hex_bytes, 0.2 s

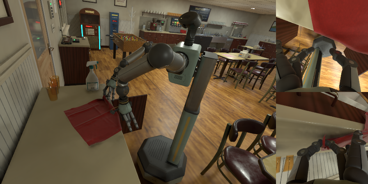R -209 635 1000, -39 77 -51, 71 -11 -70, 0, tips 0 -5 145, 23 89 140, 0 9 147, -23 78 145. L -13 625 698, 14 99 -1, -57 9 81, 42, tips 0 30 145, 23 -102 129, 0 -29 147, -23 -103 129. Camera 1562, 5 49 87, 99 -11 0

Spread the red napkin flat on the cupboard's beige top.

800800800800800800FF38008008008008008008008008008008008008437D861B7B78697BC8828008568008008008008007A9800800800800
